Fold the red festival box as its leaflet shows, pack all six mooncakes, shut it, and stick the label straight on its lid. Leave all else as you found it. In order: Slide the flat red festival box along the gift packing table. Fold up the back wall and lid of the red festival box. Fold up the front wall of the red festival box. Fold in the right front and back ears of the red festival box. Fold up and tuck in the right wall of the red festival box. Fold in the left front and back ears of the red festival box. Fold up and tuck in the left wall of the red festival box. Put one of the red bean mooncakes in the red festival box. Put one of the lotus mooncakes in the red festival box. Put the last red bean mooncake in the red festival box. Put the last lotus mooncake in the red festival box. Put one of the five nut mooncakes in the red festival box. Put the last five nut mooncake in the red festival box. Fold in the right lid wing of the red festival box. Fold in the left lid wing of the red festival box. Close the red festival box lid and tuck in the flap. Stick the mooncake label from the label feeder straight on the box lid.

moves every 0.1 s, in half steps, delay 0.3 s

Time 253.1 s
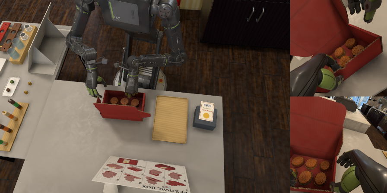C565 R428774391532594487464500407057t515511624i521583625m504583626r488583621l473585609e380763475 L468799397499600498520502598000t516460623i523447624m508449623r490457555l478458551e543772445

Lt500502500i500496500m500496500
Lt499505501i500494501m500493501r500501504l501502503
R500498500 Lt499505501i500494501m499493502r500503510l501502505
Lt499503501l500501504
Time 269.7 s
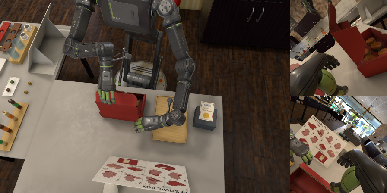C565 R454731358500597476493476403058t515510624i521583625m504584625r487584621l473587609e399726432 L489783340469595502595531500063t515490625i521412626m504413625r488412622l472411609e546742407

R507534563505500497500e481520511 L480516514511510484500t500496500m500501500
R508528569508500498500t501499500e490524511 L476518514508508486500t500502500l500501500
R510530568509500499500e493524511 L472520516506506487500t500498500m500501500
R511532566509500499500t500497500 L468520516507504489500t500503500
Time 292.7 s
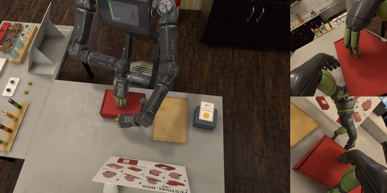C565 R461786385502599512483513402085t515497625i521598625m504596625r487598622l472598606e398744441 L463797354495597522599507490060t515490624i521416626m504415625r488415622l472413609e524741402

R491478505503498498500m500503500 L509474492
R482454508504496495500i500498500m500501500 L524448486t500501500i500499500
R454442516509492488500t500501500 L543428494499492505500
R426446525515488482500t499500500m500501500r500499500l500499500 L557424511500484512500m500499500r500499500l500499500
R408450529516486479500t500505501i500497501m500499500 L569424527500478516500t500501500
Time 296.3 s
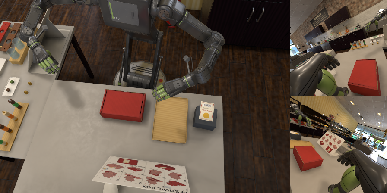C565 R369745417544585473537455419072t515503625i521591626m504591625r487591622l472593608e344720523 L513745371448585504578545544067t515494624i521412626m504412625r488412622l472410609e588735442

Rt500489498i502507500m502513500r503458451l507448468
Ri501506499r503478458l503467452
Rr501495475l501491465
Rl500501485
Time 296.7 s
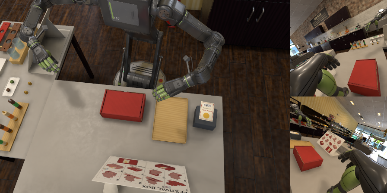C565 R369745417544585473537455419093t515493624i523602625m505600626r488553603l476559607e344720523 L513745371448585504578545544067t515494624i521412626m504412625r488412622l472410609e588735442

Rr500500496
Rl501500498 B499501500
Rr500500499l501500498 B497506501
B495514503
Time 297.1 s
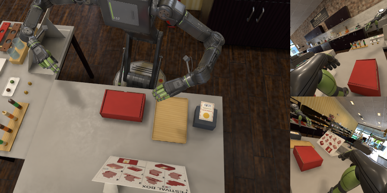C565 R369745417544585473537455419096t515488623i524605625m506606626r490540568l479538563e344720523 L513745371448585504578545544067t515494624i521412626m504412625r488412622l472410609e588735442

B492522504
Rl500501499 B488529505
B485536507
B482543508
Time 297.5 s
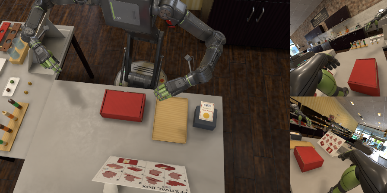C565 R372745417545585473537454419096t515488623i524605625m506606626r490540566l479538561e347720522 L516745372449586503578545545067t515494624i521412626m504412625r488412622l472410609e591735442

Rl500501499 B480549509
L504498503 B478553509
B476557510
B475560511
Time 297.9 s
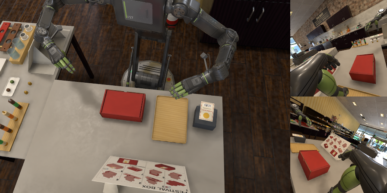C565 R393745416545585474539455420096t515488623i524605625m506606626r490540566l479539561e362719521 L537745374448585502576545546067t515494624i521412626m504412625r488412622l472410609e608735446

B473563512
B473565512
B472566512
R504496503 B473565512
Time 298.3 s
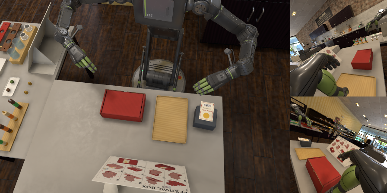C565 R422745416546585475542455421096t515488623i524605625m506606626r490540566l479539560e388720520 L568745378448585501575545549067t515494624i521412626m504412625r488412622l472410609e636735453

B473564512
B474563512
B476558511
B477554510
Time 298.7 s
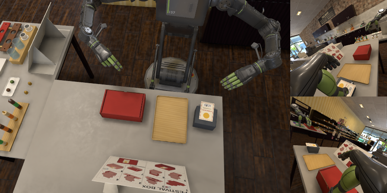C565 R456745417547585477544455423096t515488623i524605625m506606626r490540566l479539560e417720520 L604745385448585499573545551067t515494624i521412626m504412625r488412622l472410609e668735461

B479550509
B481545508
B484538507
B487532506
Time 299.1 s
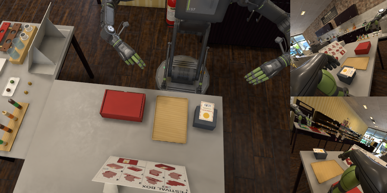C565 R486745419547585478547455424096t515488623i524605625m506606626r490540566l479539560e444720520 L634745391448585497571545554067t515494624i521412626m504412625r488412622l472410609e696735470

B490526505
B493517503
B496510502
hold
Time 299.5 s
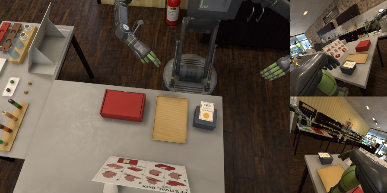C565 R504744421548585479549455425096t515488623i524605625m506606626r490540566l479539560e462720521 L653745396448585496570545555067t515494624i521412626m504412625r488412622l472410609e716735477

hold
hold
hold
hold
